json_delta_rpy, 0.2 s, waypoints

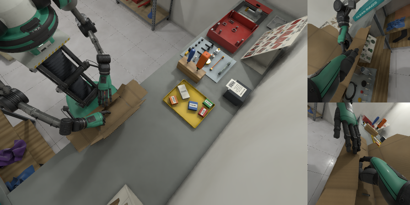R 473 -143 822, 5 11 -99, 42 90 12, 0, tips 33 78 94, 29 110 121, 5 41 64, -9 38 59, -22 38 54. L 381 9 827, 8 -11 -99, -49 86 -14, 29, tips 55 -104 74, 27 -143 97, 4 -153 100, -18 -148 94, -40 -123 85. Base. Camera 820 -192 1673, -16 35 -92, 84 53 6

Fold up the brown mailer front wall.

{"right": {"position": {"x": -2.3, "y": -1.1, "z": -7.9}, "rotation": {"roll": -1.3, "pitch": 0.8, "yaw": 0.8}, "thumb": {"thumb_x": 0.4, "thumb_y": -0.7, "thumb_z": 0.6}, "index": {"index_x": 2.6, "index_y": -10.5, "index_z": 2.9}, "middle": {"middle_x": 0.0, "middle_y": 0.1, "middle_z": 0.0}, "ring": {"ring_x": 0.0, "ring_y": 0.0, "ring_z": -0.1}, "little": {"little_x": 0.1, "little_y": 0.0, "little_z": -0.1}}, "left": {"position": {"x": 3.5, "y": 2.3, "z": -9.3}, "rotation": {"roll": 2.4, "pitch": 3.1, "yaw": 1.5}, "thumb": {"thumb_x": 0.1, "thumb_y": 0.0, "thumb_z": 0.0}, "middle": {"middle_x": -4.5, "middle_y": 1.8, "middle_z": -0.4}, "ring": {"ring_x": -8.0, "ring_y": 7.0, "ring_z": 7.0}, "little": {"little_x": 0.0, "little_y": 0.0, "little_z": 0.1}}, "base": {"forward": -0.1, "left": 0.0, "turn_left": 0.0}}
